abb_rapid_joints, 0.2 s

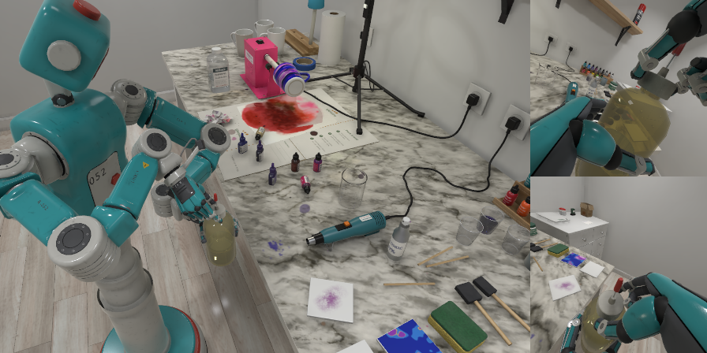R joints 86 21 -72 123 38 -116 139, 366 -8 255, 42 39 -82, 68 -73 0, 24, tips 10 8 82, 9 55 83, 4 29 49, -6 27 44, -14 26 39. L joints 60 28 -95 121 146 91 -4, 373 -3 191, 75 -65 -12, -65 -76 -4, 55, tips 11 8 81, 14 -56 83, 3 -56 84, -8 -56 81, -18 -56 72. Torso joints 341. Camera 656 -434 759, -31 71 -64, 91 40 0
T_ROB_R: MoveAbsJ [86.0,20.7,-72.5,122.8,37.8,-116.1,139.4], vmax, fine, tool0;
T_ROB_R: g_MoveTo 24.5;
T_ROB_R: Set_thumb [9.9,7.6,82.0];
T_ROB_R: Set_index [9.5,55.0,83.1];
T_ROB_R: Set_middle [4.0,29.0,49.4];
T_ROB_R: Set_ring [-6.2,26.9,43.7];
T_ROB_R: Set_little [-14.5,26.2,39.0];
T_ROB_L: MoveAbsJ [60.4,28.2,-95.1,121.3,146.4,91.4,-3.9], vmax, fine, tool0;
T_ROB_L: g_MoveTo 54.5;
T_ROB_L: Set_thumb [10.8,8.4,80.6];
T_ROB_L: Set_index [13.8,-56.5,83.3];
T_ROB_L: Set_middle [3.1,-55.6,84.3];
T_ROB_L: Set_ring [-8.1,-56.5,80.7];
T_ROB_L: Set_little [-18.3,-56.2,71.7];
Set_torso [340.8];

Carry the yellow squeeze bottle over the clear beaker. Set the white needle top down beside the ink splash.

T_ROB_R: MoveAbsJ [87.1,21.2,-73.8,122.8,38.8,-115.1,140.5], vmax, fine, tool0;
T_ROB_R: g_MoveTo 2.8;
T_ROB_R: Set_thumb [9.9,16.9,82.0];
T_ROB_R: Set_index [9.5,45.8,83.1];
T_ROB_R: Set_middle [4.0,28.9,49.2];
T_ROB_R: Set_ring [-6.2,26.9,43.8];
T_ROB_R: Set_little [-14.4,26.2,39.1];
T_ROB_L: MoveAbsJ [60.4,28.1,-95.1,121.0,146.5,91.2,-3.8], vmax, fine, tool0;
T_ROB_L: g_MoveTo 39.2;
T_ROB_L: Set_thumb [7.8,-12.1,82.6];
T_ROB_L: Set_index [13.6,-41.8,81.7];
T_ROB_L: Set_middle [3.2,-37.5,79.2];
T_ROB_L: Set_ring [-7.3,-49.1,79.9];
T_ROB_L: Set_little [-18.3,-55.3,71.9];
